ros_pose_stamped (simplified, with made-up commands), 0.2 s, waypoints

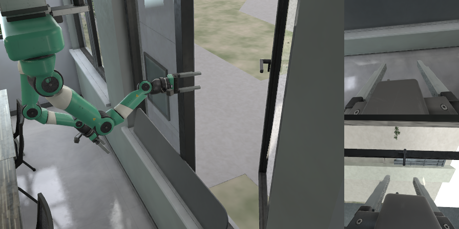R 625 -179 1456, 98 -19 -3, 1 -7 100, 60. L 238 200 984, 48 0 -88, 0 -100 0, 80. Base. Camera -58 -1355 2101, 36 78 -52, 89 -45 -4
right_pose: {position: {x: 0.6252, y: -0.1791, z: 1.4561}, orientation: {x: 0.568, y: 0.436, z: 0.461, w: 0.524}}
right_gripper: {position: 0.0600}
left_pose: {position: {x: 0.2378, y: 0.1997, z: 0.9838}, orientation: {x: -0.969, y: 0.000, z: -0.247, w: 0.000}}
left_gripper: {position: 0.0800}
base: {forward: 0.0000, left: 0.0000, turn_left: 0.000}

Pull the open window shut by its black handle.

right_pose: {position: {x: 0.6248, y: -0.1735, z: 1.4716}, orientation: {x: 0.546, y: 0.439, z: 0.467, w: 0.539}}
left_pose: {position: {x: 0.2378, y: 0.1996, z: 0.9838}, orientation: {x: -0.969, y: 0.000, z: -0.247, w: 0.000}}
